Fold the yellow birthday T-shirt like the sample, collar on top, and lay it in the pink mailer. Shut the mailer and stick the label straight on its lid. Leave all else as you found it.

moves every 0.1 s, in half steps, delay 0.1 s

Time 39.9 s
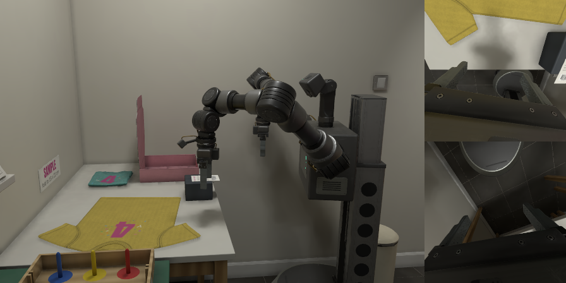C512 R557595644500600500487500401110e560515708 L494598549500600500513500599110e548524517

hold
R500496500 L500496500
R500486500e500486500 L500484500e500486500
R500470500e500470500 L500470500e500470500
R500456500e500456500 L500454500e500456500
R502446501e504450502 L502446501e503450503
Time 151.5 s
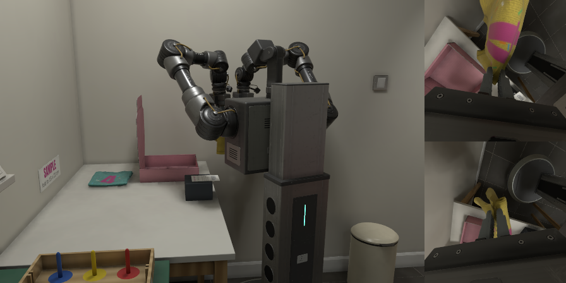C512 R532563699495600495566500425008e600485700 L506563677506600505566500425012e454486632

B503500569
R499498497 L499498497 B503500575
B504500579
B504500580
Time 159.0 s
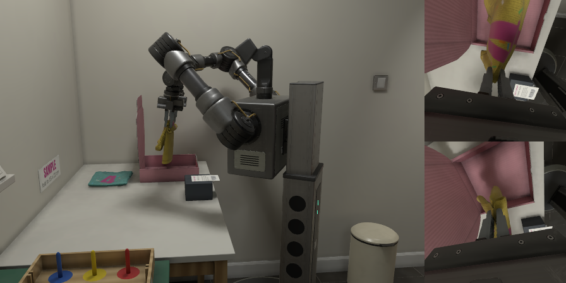C512 R450564679484598492599516500007e519489709 L450564644485599506599515500012e460484577

R461500553501490512500e502508510 L474502552500490511500
R461502553501490512500e500508509 L474502552501490512500
R461504548501490512500 L473504549501490513500
R461512537500494515500 L470510537500494515500
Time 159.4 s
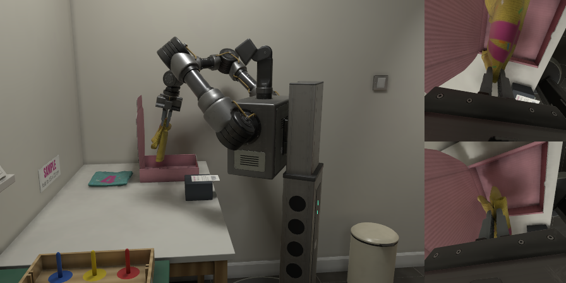C512 R442565689478597491597523507007e519492712 L444565655477597505597523507012e466487589

R463520523499498517500 L465518524498498519500
R467524516500500520500 L465524515500500520500
R466524513499500522500 L466526513499500522500
R466522513499500522500 L466524513499500522500
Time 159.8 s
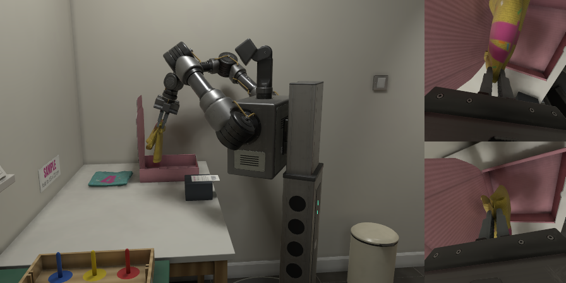C512 R434569695466593490593535509007e519498718 L437569661465593503593535509012e469492599

R467524514497500521500 L467524514499500522500
R472528509498500519500 L472528509499500517500
R478534501499500517500 L478534501500500515500
R480536495500498515500 L479536497498500514500
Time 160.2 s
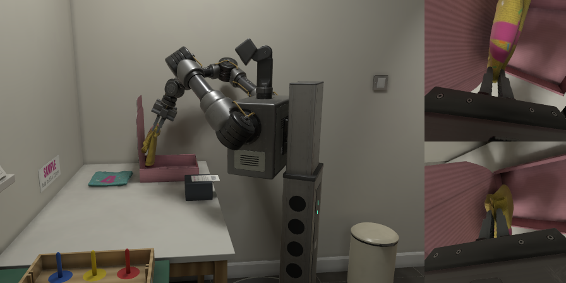C512 R428574698454588488588547508007e519504723 L431574663453588502588547508011e470496603

R482536496498500514500 L482538496498500514500
R481538498499500513500e497528516 L483536499498500514500
R482536501499500513500e497524512 L483534499501500513500e486526511
R490524498e499516508 L488522497500500509500e487520505
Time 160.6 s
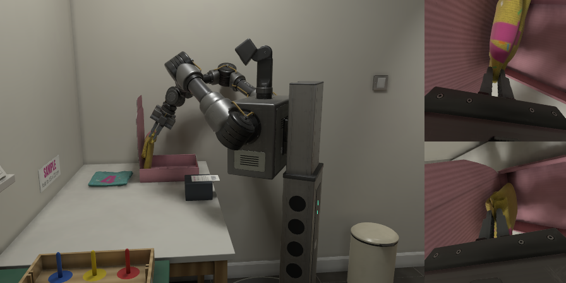C512 R424582697446583488583555508007e518510726 L427582663444583501583555508011e468501606

R496508498500500504500
hold
hold
hold
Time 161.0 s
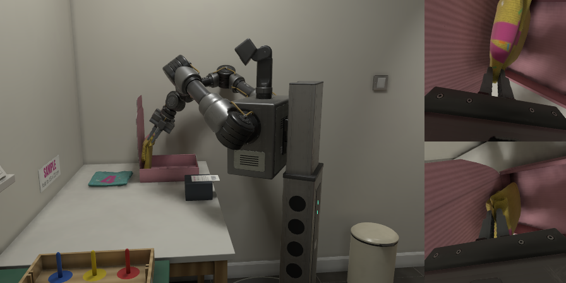C512 R423584697444582488582557508007e519511727 L426584663442582502582557508011e467502606

hold
hold
hold
hold
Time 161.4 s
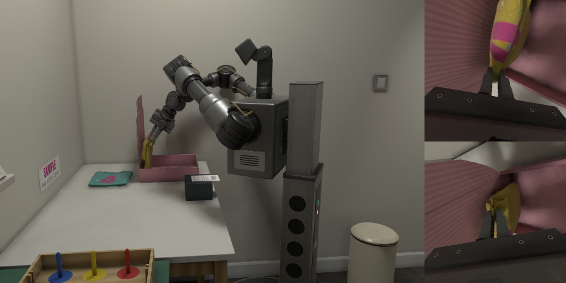C512 R423584697444582488582557508007e519511727 L426584663442582502582557508011e467502606

hold
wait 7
R511514500500500496500 L511514500500500496500
R522528501501500492500 L522528501501500492500
R530536502500500489500 L530536502500500489500
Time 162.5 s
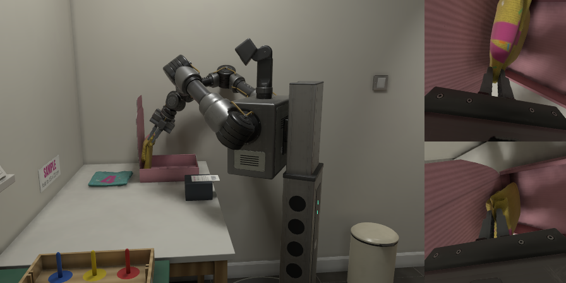C512 R424585697445583488583556508007e518512727 L427585663444583502583556508011e467503606

R531534503501500487500 L531534503501500487500
R533532504501500487500 L533534504501500487500
R532532501502500486500 L532532501502500486500
R532532501502500486500 L532532501502500486500
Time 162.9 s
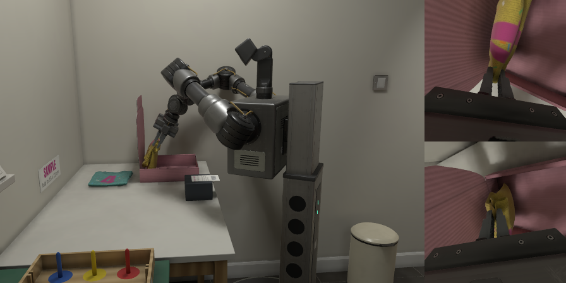C512 R430592698452587488587549508007e519513728 L433592663451587502587549508011e464506607

R532532501502500486500 L531532503502500486500
R533532504501500487500 L533532504501500487500
R533532504502500486500 L533532504500500485500
R536534503502500481500 L538532504501500483500
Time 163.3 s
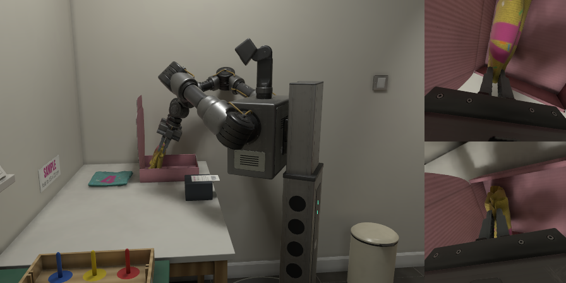C512 R437599698461591489591540509007e518515728 L440599664460591503591540509011e462510607

R539534502501500478500e488496488 L539534502503500479500
R540534503502500477500e488498488 L539536502504500477500
R540534503502500477500e485502489 L540536503503500475500
R542536504502500477500e483510490 L542534504503500475500
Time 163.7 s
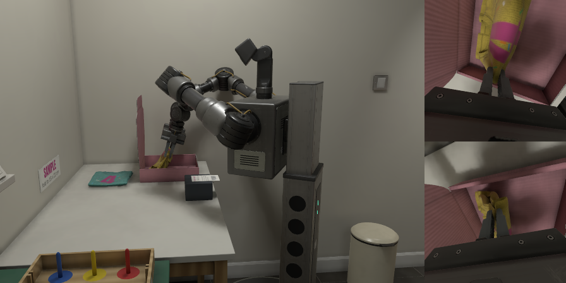C512 R443605699473596490596528509007e516514727 L447605665471596504595529509011e459513606

R541534506504500477500e483516494 L542534504502500477500
R533532504504500477500e482526496 L536532503501500478500
R528530502503500479500 L528530502502500481500
R524528500502500481500 L523530502502500481500
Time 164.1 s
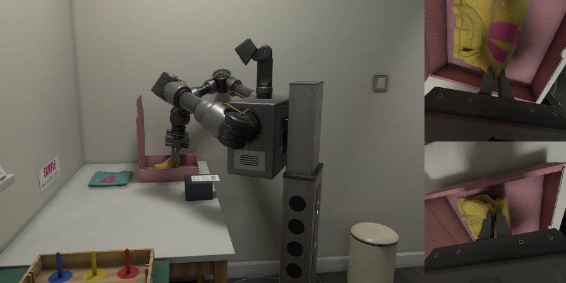C512 R452613700490599492599511509007e512519725 L455613665488599506599511509011e454520605

R522528501501500483500 L522528501501500483500e486522496
R515524500500500489500 L515526500501500487500
R508524501501500494500 L508522501
R504522502 L502522501
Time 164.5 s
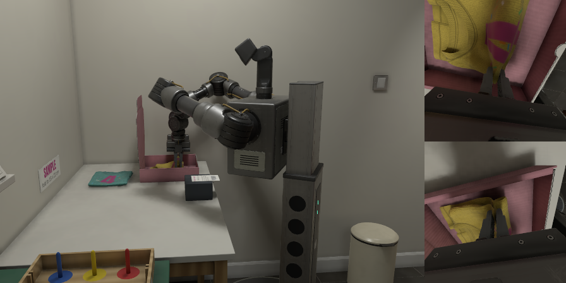C512 R455617700499600493600502509007e510521724 L459618666498600506600502509011e452524605

R502522501501500498500 L502522501501500498500
R502522501 L503522499
R503522499501500498500 L503520499501500498500
L501514498
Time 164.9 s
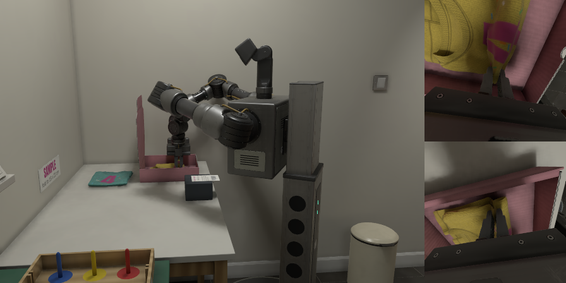C512 R456622700500600493600500509007e508524724 L459622666499600507600500509011e451527605

R500504500
hold
R500502500
hold
R500504500 L500502500
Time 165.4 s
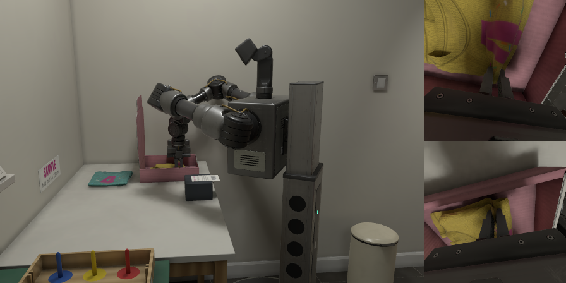C512 R456624700501600493600500509007e508525724 L460624666499600507600500509011e451529605

R500510500 L500508500
R500514500 L500514500
R500518500 L500516500
R500516500 L500514500
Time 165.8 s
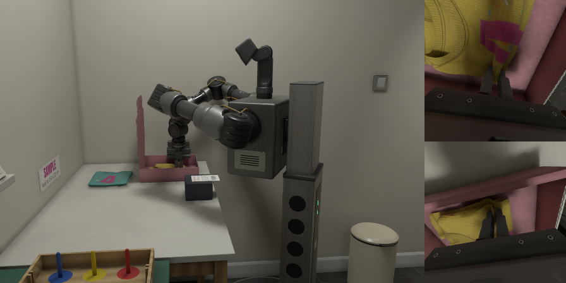C512 R456625700501600493600500509007e507526724 L460625666499600507600500509011e451530605

hold
hold
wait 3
R514510504500500500527 L510508502498500499525
R524510504 L521508503
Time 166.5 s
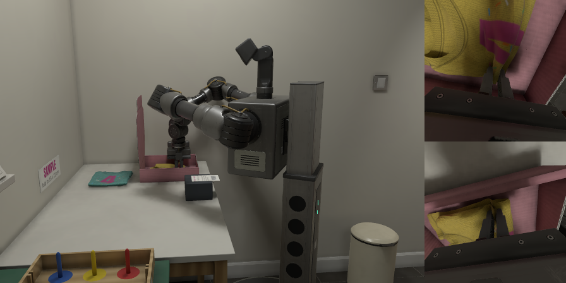C512 R456626700500600493600500509007e507527724 L460626666499600508600500509011e451530605

R522510505 L521506503
hold
L503500499500500500497
hold
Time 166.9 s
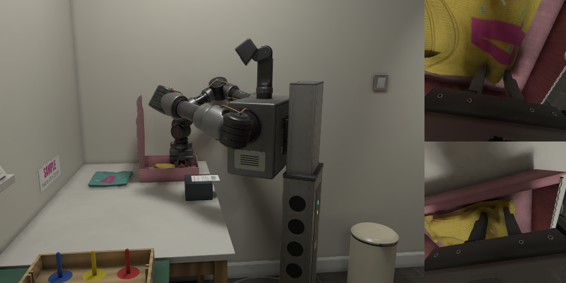C512 R459627701500600493600500510034e509527726 L463627666499600507600500509036e452531606

hold
hold
hold
hold
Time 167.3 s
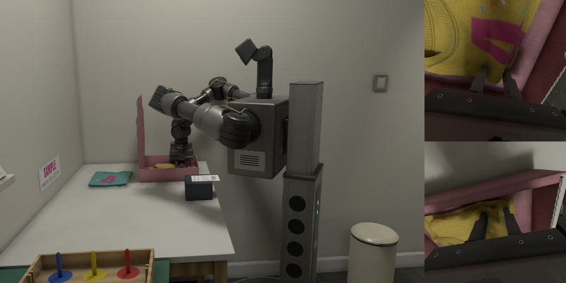C512 R459627700500600493600500510033e509527726 L463627666499600507600500509033e452531607

hold
L499500502500500500503
hold
R500502500500500500527 L500502500500500500528
R508502501 L509502500
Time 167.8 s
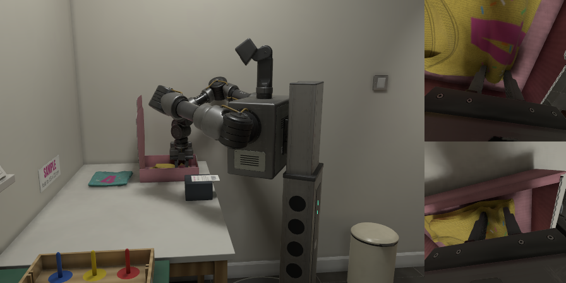C512 R459627700500600493600500510034e509527726 L463627666499600507600500509043e452531607

R521502503 L522502501
R523502504 L521500503
L514500502
R503500499
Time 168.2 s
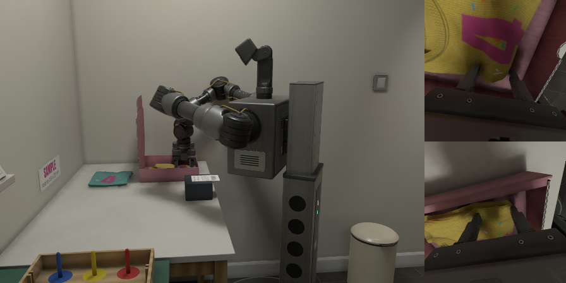C512 R463627701500600493600500510060e511527728 L466627666499600507600500509062e452531607

hold
L498500499
hold
hold
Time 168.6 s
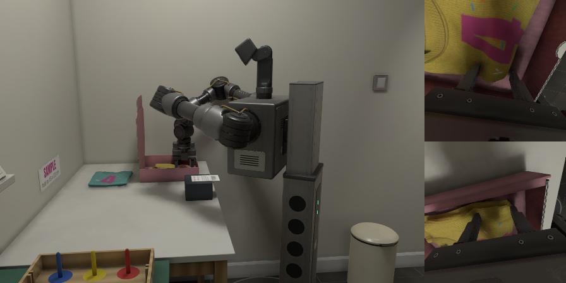C512 R463627701500600493600500510060e512526728 L466627666499600507600500509062e453531608

hold
R500488500 L500488500
R500476500 L500474500e502476495
R500466500 L500464500e503470493
R500462500 L501462498e503470493
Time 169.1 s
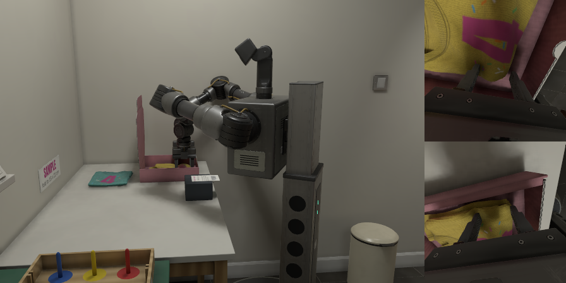C512 R463624701501600493600500510060e512524728 L466624666499600507600500509062e453527607

R498448499 L498450499e502466490
R495434498 L496436500e504456486
R495424498 L494426499e508450486
R495424498 L496424498e509450484
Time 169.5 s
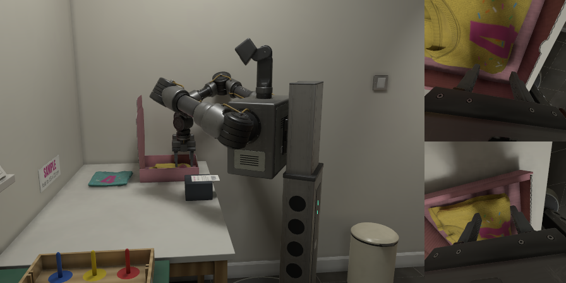C512 R462615701500600493600500510060e514519727 L465615666499600507600500510062e454522605

R494424499 L496424498e511452485
R494430499 L494430499e511456485
R496454500 L496454500e509470491
hold
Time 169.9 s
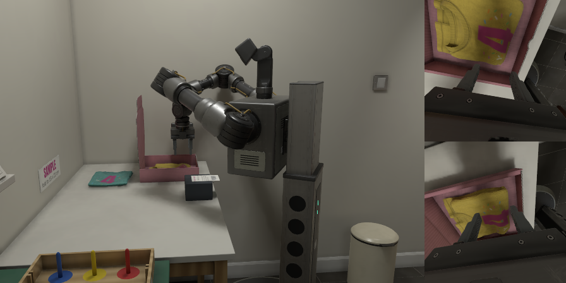C512 R461600701500600493600500510060e517510725 L464600666499600507600500509062e456512602

L500498500
R500502500
hold
R501512498500500500475 L500514500502500501474
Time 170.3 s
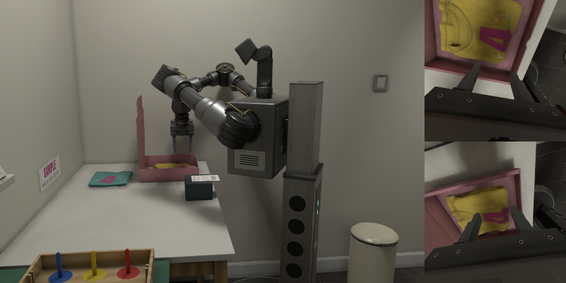C512 R461598701501600493600500510060e517508724 L464598666499600507600500509062e456511602

R503538497498500499500 L499538502503500499500
R504560495 L498560505503500499500
R504570495496500498500 L497568507503500499500
R504568495496500500500 L499568506504500502500
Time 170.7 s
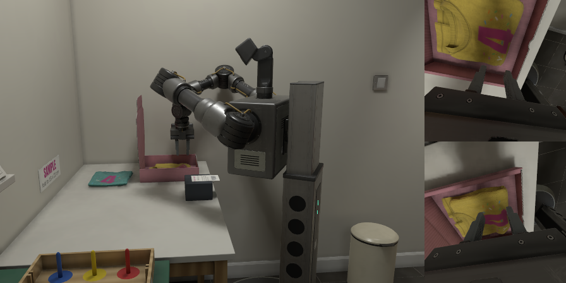C512 R461606700501600492600500510035e515515726 L464606667499600508600500509036e454518603

R507566494 L500566504504500502500
R504556495497500501500 L501558503e494536508
R502544496 L499546502503500499500e496526505
R500536500 L500536500
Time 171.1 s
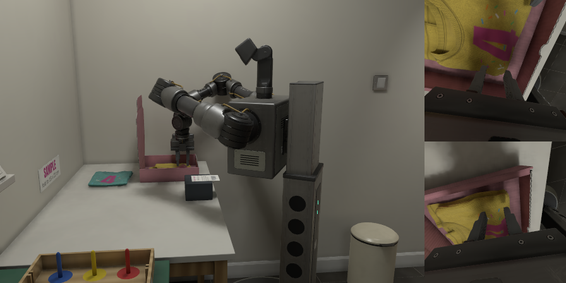C512 R462617699501599490600500510035e514521728 L464617668499600510600500509036e452524605

R500530500 L500530500
R500526500 L500524500
R500520500 L500520500
R500516500 L500516500
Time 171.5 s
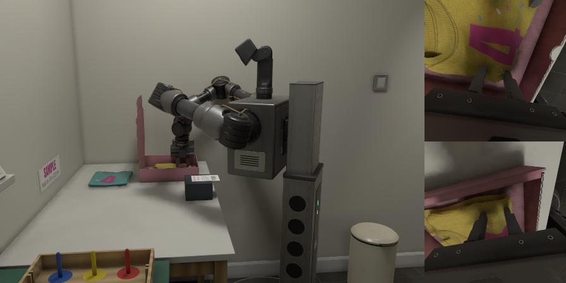C512 R462624699501599489600500510035e512527729 L464624668499599510600500509036e452529606

R501514498 L501514498
R501510498 L501510498
hold
L500502500
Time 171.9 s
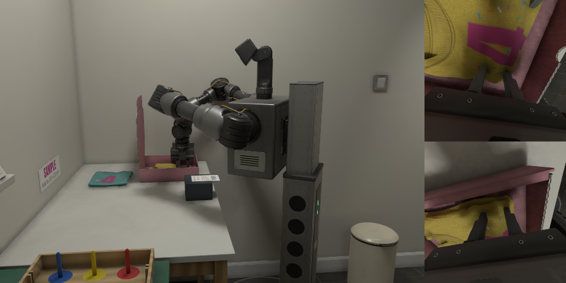C512 R462626699501599489600500510035e512528729 L464626668499599511600500509036e451530606

hold
L500502500
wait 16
R502502501500500500510 L506502501500500500519
R506504501 L513502501
hold
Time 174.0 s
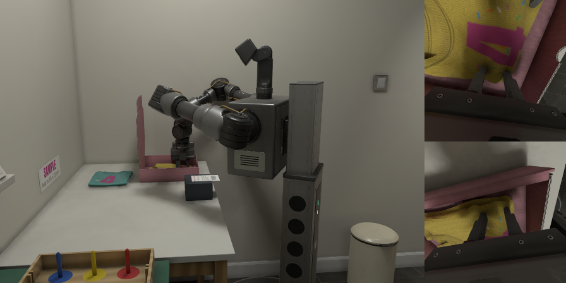C512 R462626699501599489600500510042e512528729 L464626668499599511600500509044e451531606

L504502500
L500502500
hold
hold
